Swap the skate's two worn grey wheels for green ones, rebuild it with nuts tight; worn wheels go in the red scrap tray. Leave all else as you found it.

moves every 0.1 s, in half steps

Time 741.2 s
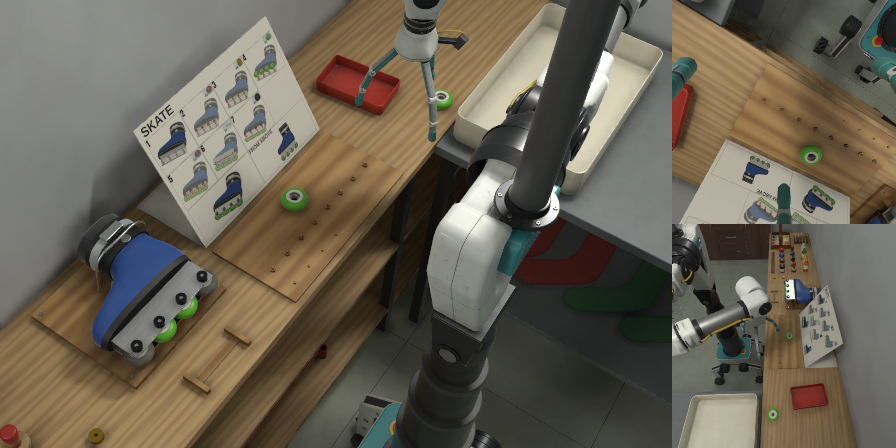C553 R549808557500600500445500416175t500404700i583548700m417548700e637732563

R495498497
B500505500
B500518500
B500534500
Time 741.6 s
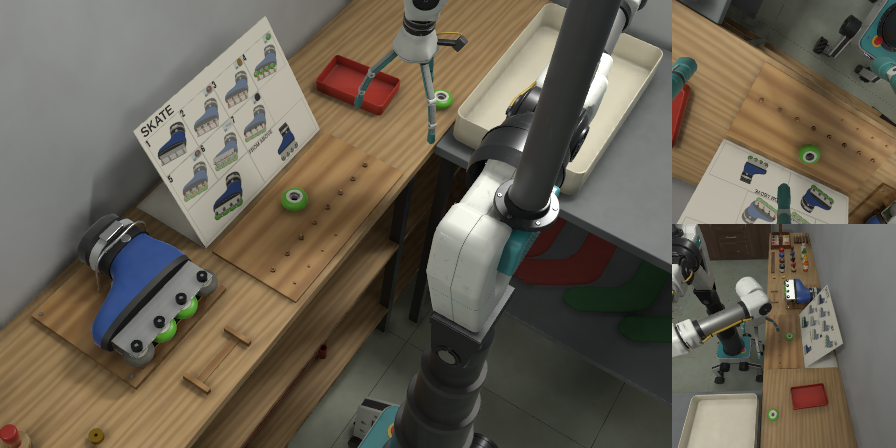C553 R548809555499600499445499416175t500404700i583548700m417548700e636732560

R486492485 B500543499
R479490480 B500542499
R478492487e497498501 B500531500
R483498501e502496501
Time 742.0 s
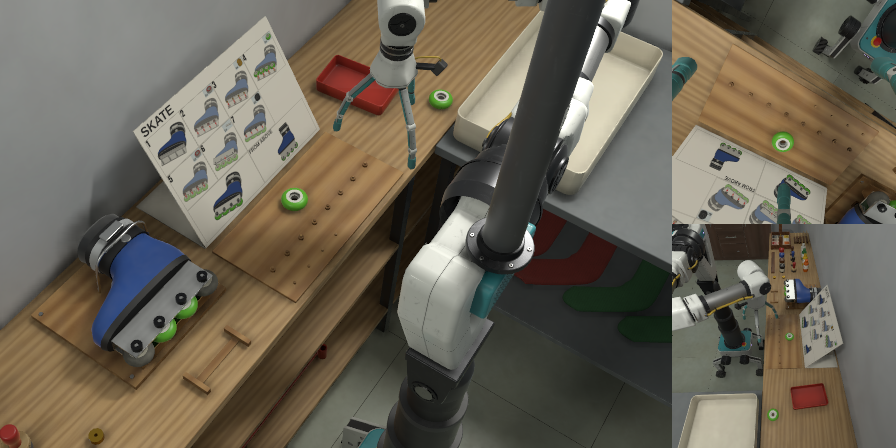C553 R537807537501600501445501416175t500404700i583548700m417548700e626730546

Re502504501
R510508522498500503500e505520499
R517506515e508528498
R511498502500500500500e507522500
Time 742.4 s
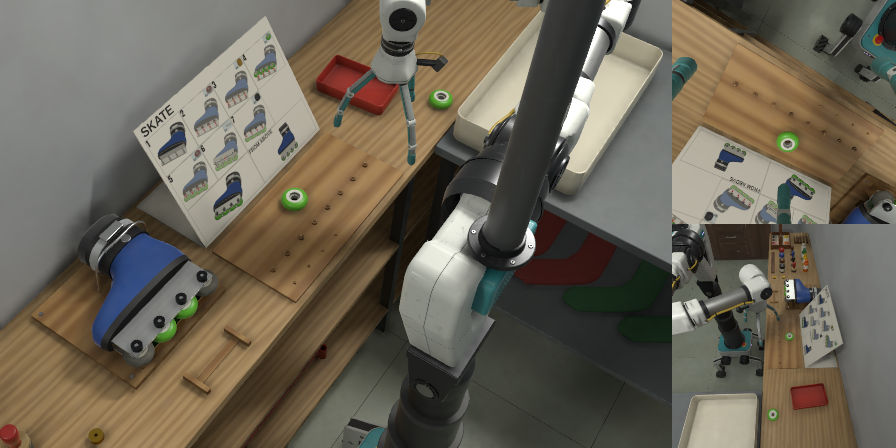C553 R539809542499600499445499416175t500404700i583548700m417548700e627732547

R502494489e504510500
hold
hold
hold
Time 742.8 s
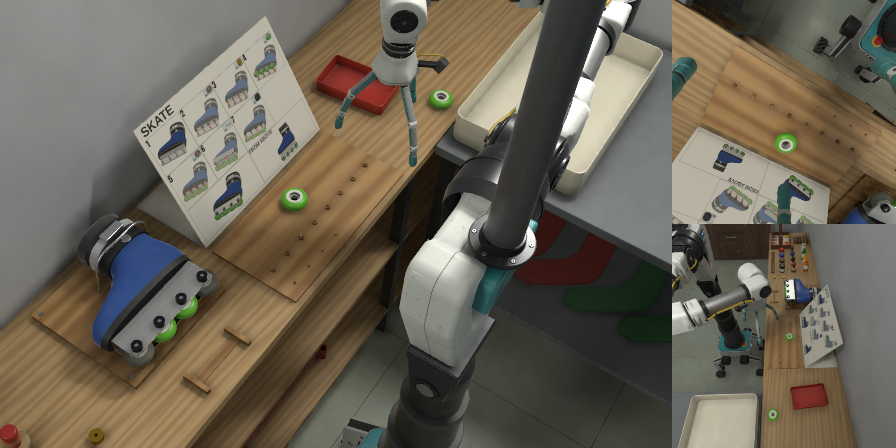C553 R539808540500600500445500416175t500404700i583548700m417548700e627732546

hold
hold
B500500500
hold
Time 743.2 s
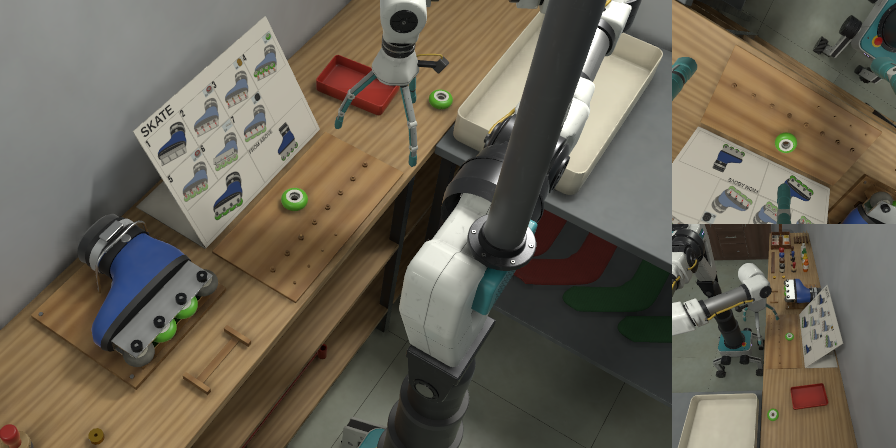C553 R539808541500600500445500416175t500404700i583548700m417548700e627732546

R492500493499500502500
R488504493496498502500e501530503
R484508492492498505500e502540501
R479512492491496507500
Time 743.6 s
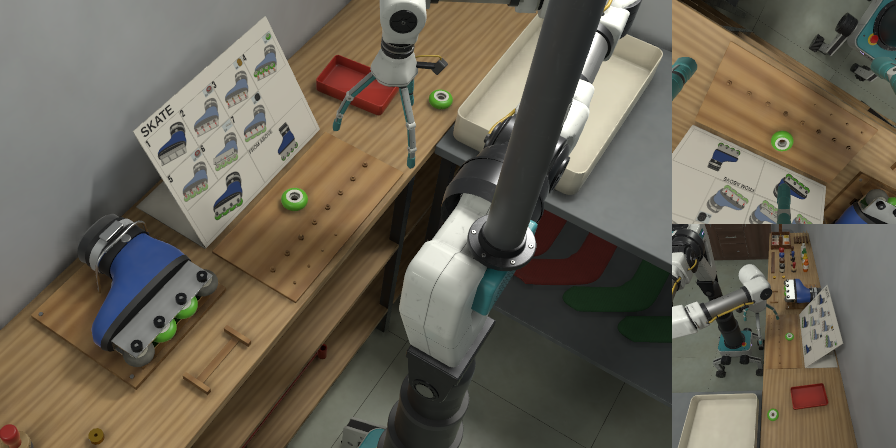C553 R538809540498600497446496416175t500404700i583548700m417548700e627736547

R472516488489496510500
R464518483488492512500e492562505
R454522479486490512500e487582506
R444524473483486513500e476588509
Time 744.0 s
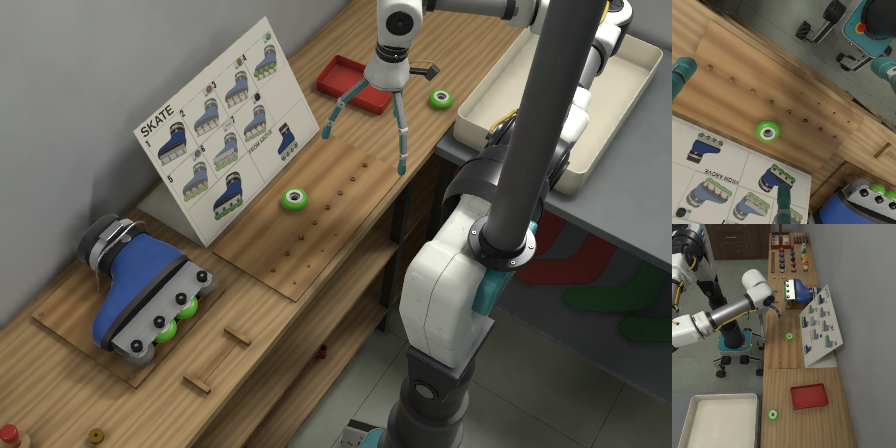C553 R531813537492599489451486414175t500404700i583548700m417548700e626747547

R437524469482484515500e467572508
R427524458482480515500e454570510
R418522451482476517500e445572509
R407518444482472517500e430570512
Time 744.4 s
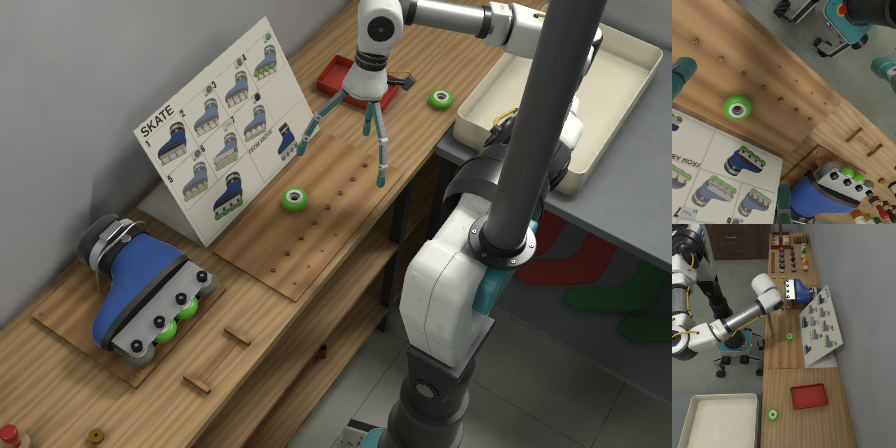C553 R518817529485596476464472411175t500404700i583548700m417548700e617762549

R398514436484468519500e418566512
R391506425487462518500e401558513
R387498416489458519500e388548512
R384490409492454516500e376536512
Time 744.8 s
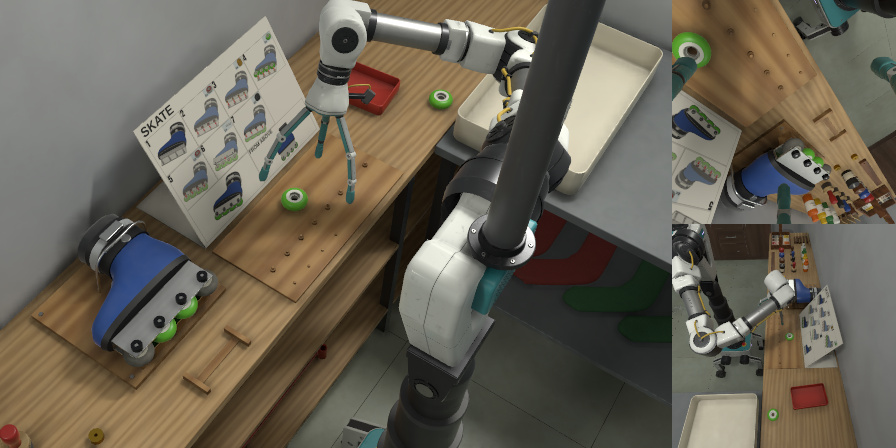C553 R499819516483592464488462408175t500404700i583548700m417548700e599773551

R386486403495450516500e367522508
R389478398501448514500e360508504
R394474397505446515500e357488501
R401470396511446513500e358472496
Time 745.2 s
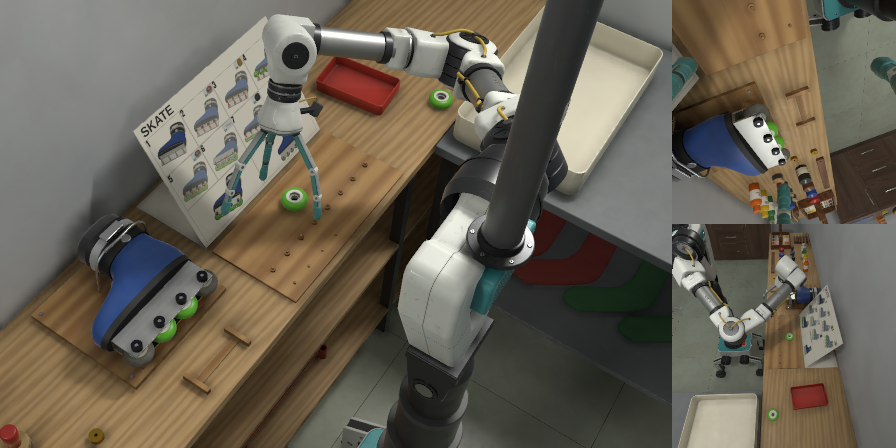C553 R480815498488591460521462410175t500404700i583548700m417548700e573776552

R411468400513446513500e359458490
R421468403517446510500e364444486
R430470411521448508500e372438479
R441472420524452507500e380426474
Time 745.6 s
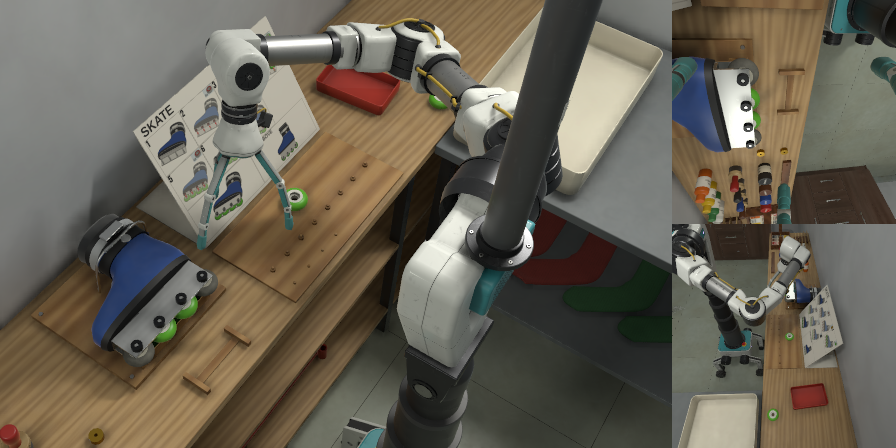C553 R467811482495594466551473418175t500404700i583548700m417548700e548767549

R449474430526456507500e394422471
R456476441527460505500e404424466
R463478450527462505500e417424464
R466480459527466502500e428426464
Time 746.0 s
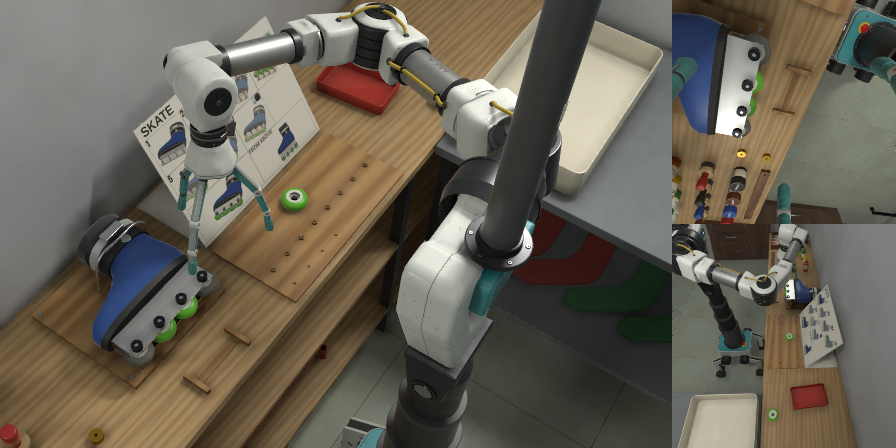C553 R459807473499598482570487430175t500404700i583548700m417548700e529753543

R473482467525472501500e441428467
R478484475522476502500e451438468
R484488481521480501500e463450473
R487490487518484501500e471458475
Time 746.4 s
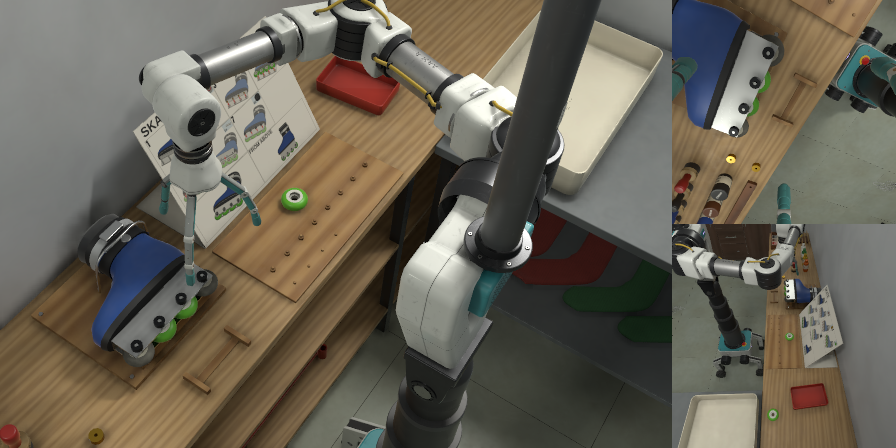C553 R455805470500600495580497440175t500404700i583548700m417548700e519742536

R489492491513490501500e481472484
R492494493509494501500e490480489
hold
hold
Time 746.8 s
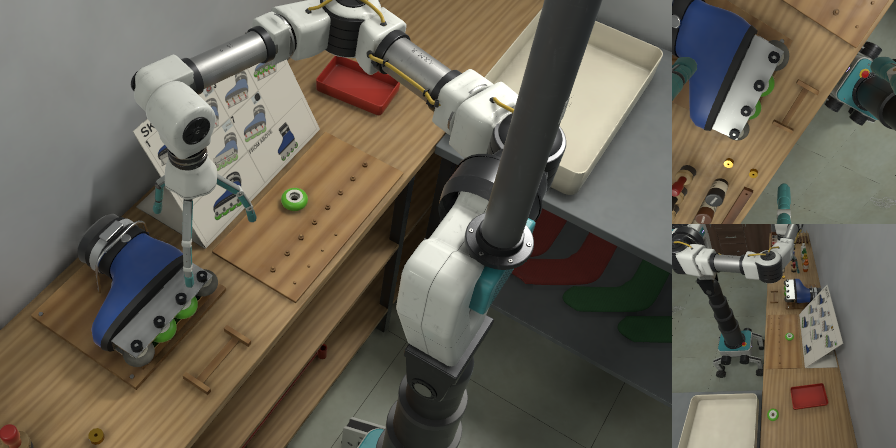C553 R454804470500600500582500443175t500404700i583548700m417548700e516737533

hold
R502498497
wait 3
R500496496
hold
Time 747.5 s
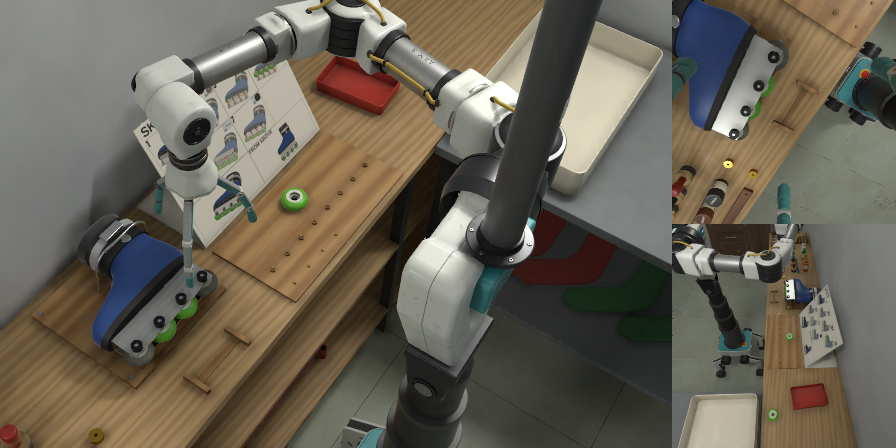C553 R454804470500600500582500443175t500404700i583548700m417548700e516737533

R501496494
hold
hold
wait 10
R499502497500502500500t500504500i497498500m503498500
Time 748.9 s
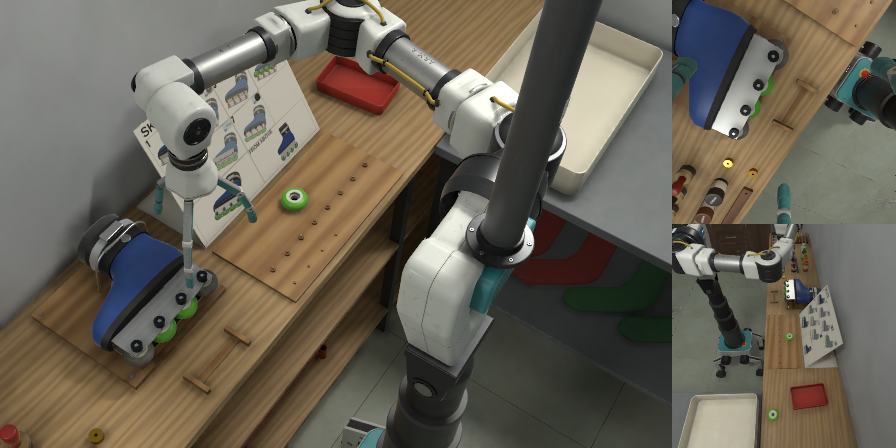C553 R454804470500600500582500443175t500404700i583548700m417548700e516737533

R498504499500506500500t500509500i492495500m508495500
R500508500500510500500t500512500i490494500m510494500
R500510500500512500500t500511500i490495500m510495500
R500512500500514500500t500511500i490495500m510495500
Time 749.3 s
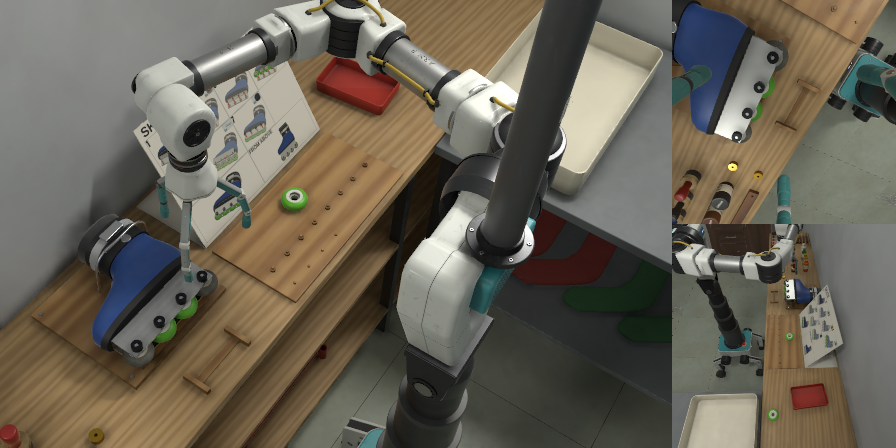C553 R454806470500600500579500438149t500419700i570541700m430541700e516738533

R500512500500514500500t500511500i491495500m509495500
R500514500500516500500t500511500i491494500m509494500
R500514500502516501500t500511500i491494500m509494500
R500514500502518501500t500511500i490494500m510494500
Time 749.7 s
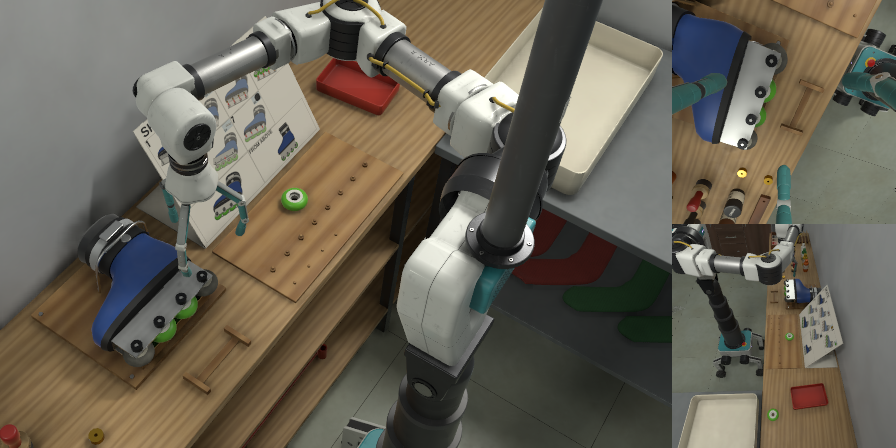C553 R454808471500600500573500431120t500434700i558533700m442533700e516739534

R497514501500518500500t500511500i490495500m510495500
R497516501500518500500t500511500i490495500m510495500
R499518502500520500500t500511500i490494500m510494500
R499518502500520500500t500511500i490494500m510494500
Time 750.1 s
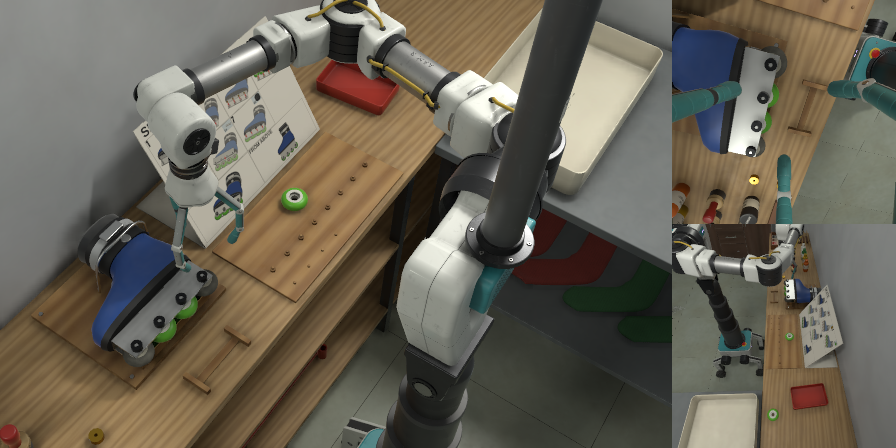C553 R454812471500600500564500423090t500449700i545526700m455526700e516741534

R499518502500520500500t500512500i490494500m510494500
R499518502500520500500t500512500i490494500m510494500
R499518502500522500500t500512500i489494500m511494500
R499520502500522500500t500512500i489494500m511494500
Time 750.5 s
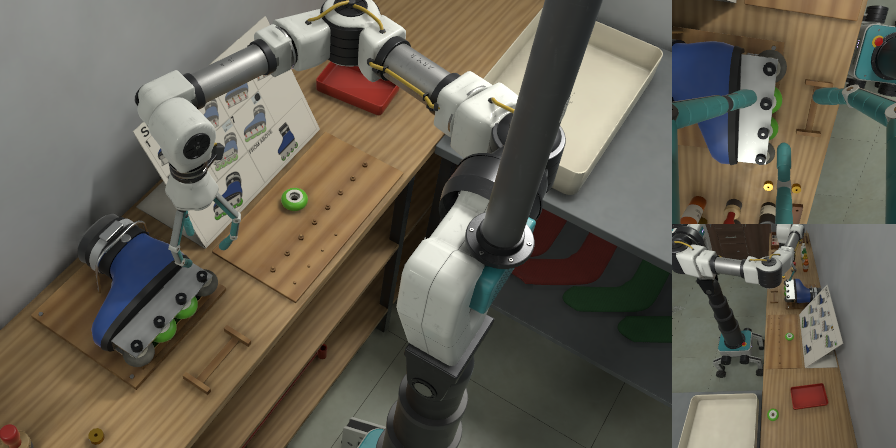C553 R453815472500600500554500416059t500465700i532518700m468518700e517743534

R499520502502522501500t500513500i489494500m511494500
R499520502502522501500t500502499i498499499m502499499
R499520502500524500500t500514496i483490495m517490495
R499520502500524500500t500503500i498498500m502498500
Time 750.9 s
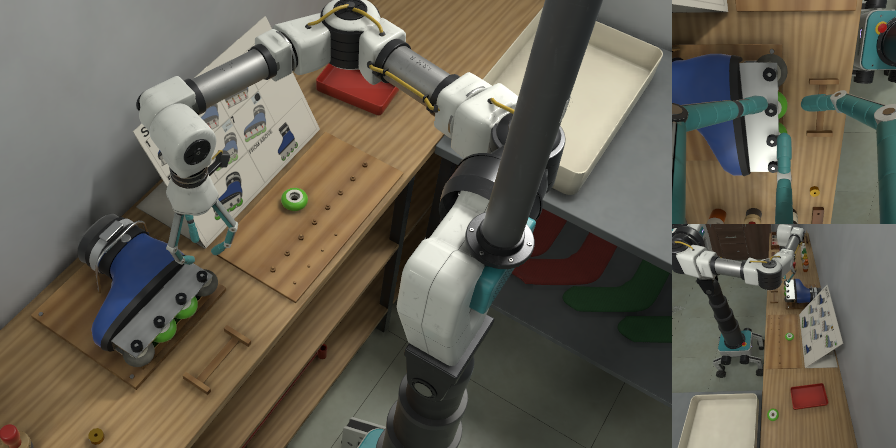C553 R453819473500600500542500409028t500480697i517510697m483510697e517745534

R499522502500524500500i498499501m502499501
R499522502500524500500t500509498i488493497m512493497
R499520502500524500500t500499501i500500501m500500501
R498520503500524500500t500496501
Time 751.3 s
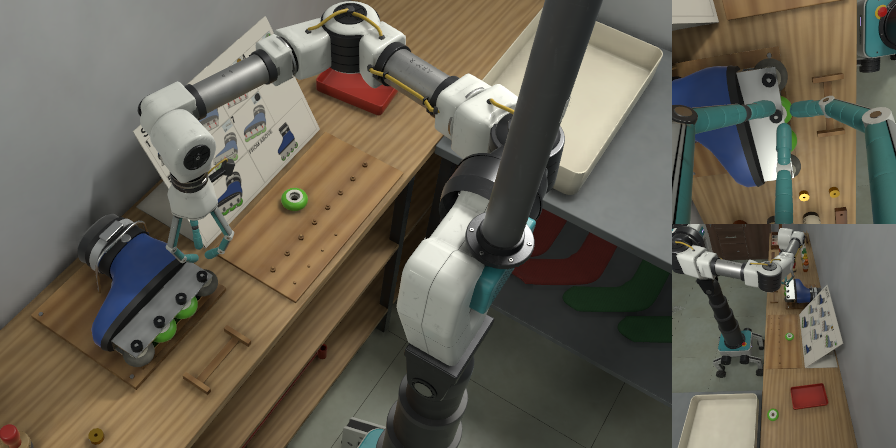C553 R453823474500600500528500404023t500481699i515508698m485508698e518747534

R496520502500524500500
R496522502500524500500
R499522502502524501500i501501500
R499522502502524501500
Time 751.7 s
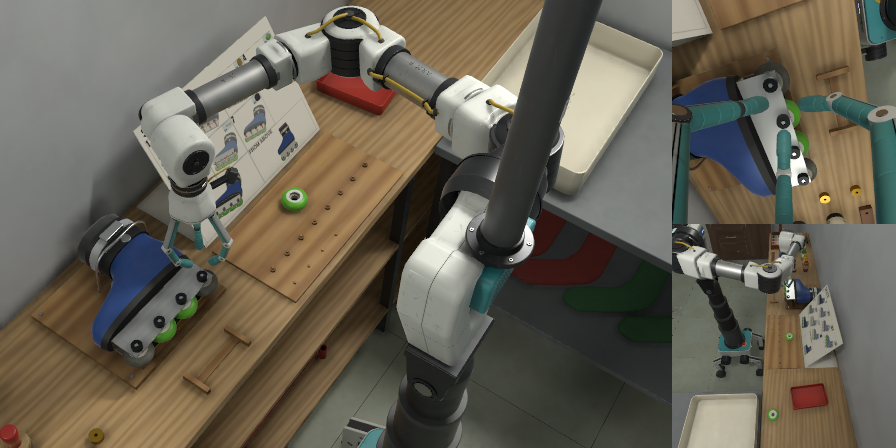C553 R452827475500600500514500401033t500476700i520512700m480511700e518750534

R501520503502524501500
R498520503500524500500
R498522503500524500500
R499522502500524500500
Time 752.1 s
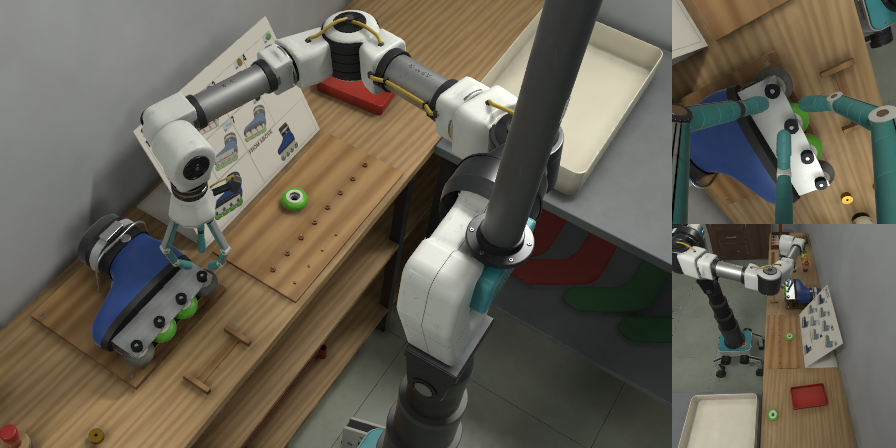C553 R452831476500600500499500400034t500476700i520512700m480511700e518752534

R499520502500522500500
R499518502500522500500
R498518503500522500500
R499520502500522500500
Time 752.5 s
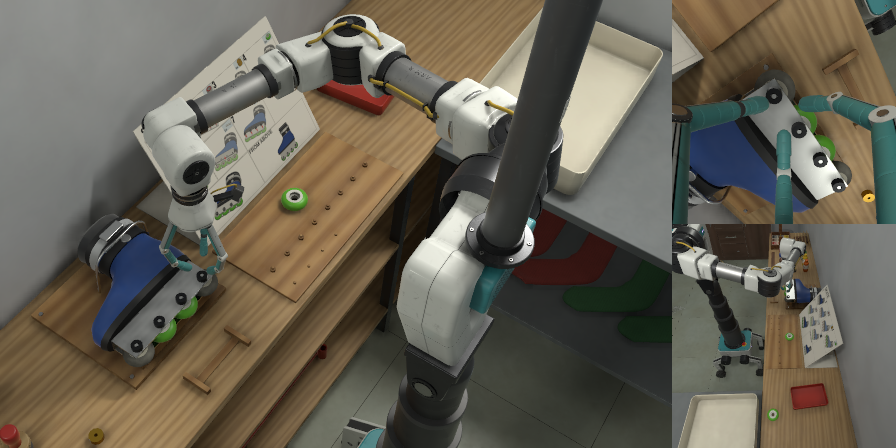C553 R451835477500600500485500401034t500476700i520512700m480511700e519754534

R499520502500522500500
R499518502500520500500
R499516502502520501500
R499516502502518501500
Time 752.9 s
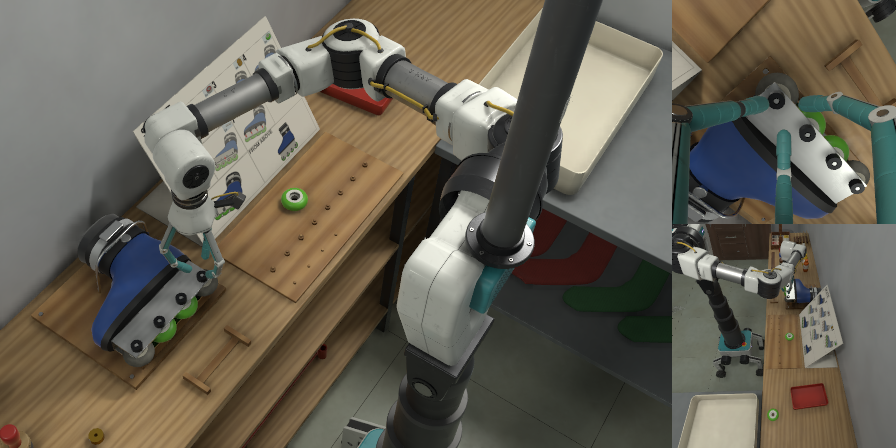C553 R451838478500600500473500404034t500476700i520512700m480511700e519756534

R499516502500518500500
R497516501500518500500
R497514501500518500500
R500514500500516500500
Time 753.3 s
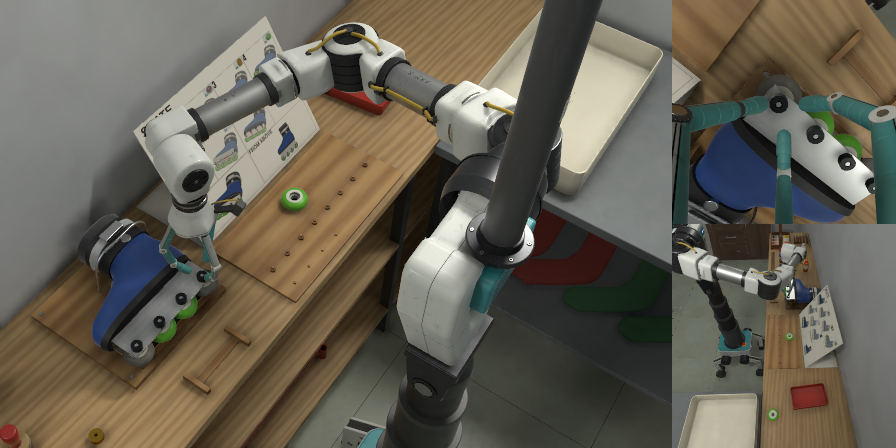C553 R451841478500600500463500407034t500476700i520512700m480511700e519758534

R500512500500516500500
R500512500500514500500
R500510500502514501500
R500510500502512501500
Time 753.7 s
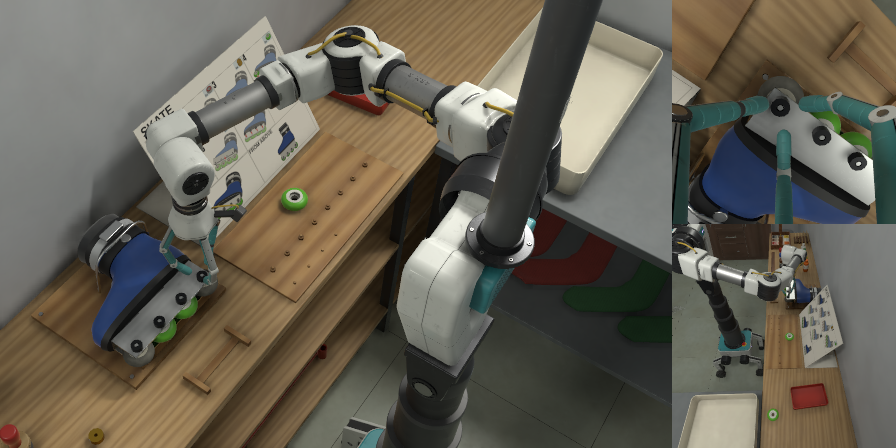C553 R450844479500600500455500411034t500476700i520512700m480511700e519759533

R500508500500510500500
R500506500500508500500
hold
hold
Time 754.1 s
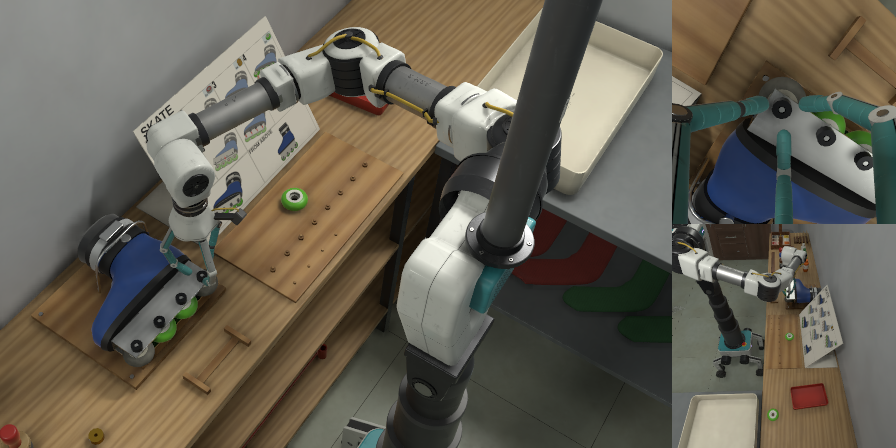C553 R450845479500600500451500413034t500476700i520512700m480511700e520760533

hold
R501506498500514500500
R501514498500528500500
R503520499500536500500
R501518498500536500500
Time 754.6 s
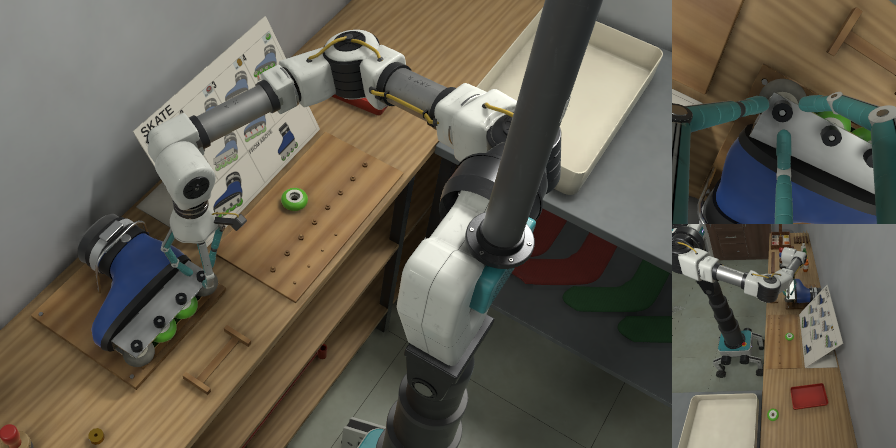C553 R451847479500600500441500420034t500476700i520512700m480511700e520762533

R501512498500526500500
hold
hold
R501498498t500503500i497498500m503498500
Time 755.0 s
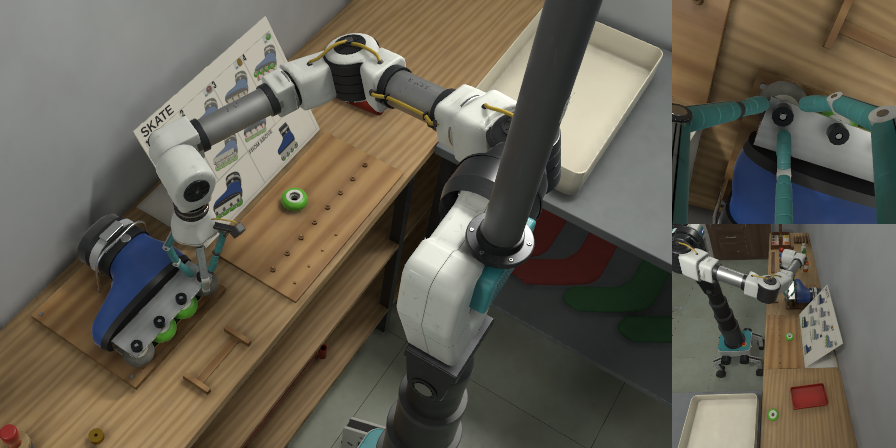C553 R451849479500600500432500427034t500476700i520512700m480511700e520763533

Rt500505500i495497500m505497500
Rt500505500m505497500
Rt500505500i495497500m505497500
Rt500505500i495497500m505497500
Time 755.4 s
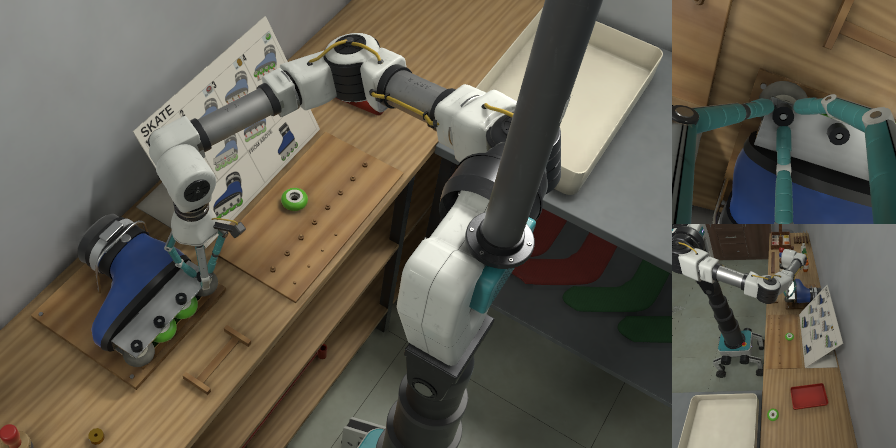C553 R451849479500600500432500427021t500483699i515509700m486508700e520763533

Rt500505500i495497500m501499500
Rt500501500i498499499m503498499
Rt500507497i490494496m511494495
Rt500513495i483490493m519489492
Rt500514495i482490492m520489492
Ri482490492m520489492
Ri482491492
Rm520488492
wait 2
R499498497500484500500
